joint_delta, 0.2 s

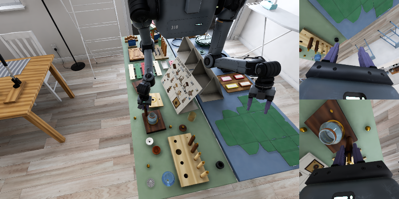R joints -33 -10 6 114 28 -79 159, 215 -279 129, 0 0 -100, -30 -96 0, 25. L joints 6 -6 11 117 -21 -98 -39, 506 272 369, 42 2 -91, 66 68 32, 60. Torso joints 786. Base. Camera 811 -326 974, -62 8 -78, 18 98 -3

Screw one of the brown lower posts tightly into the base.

R500498500500508502508494
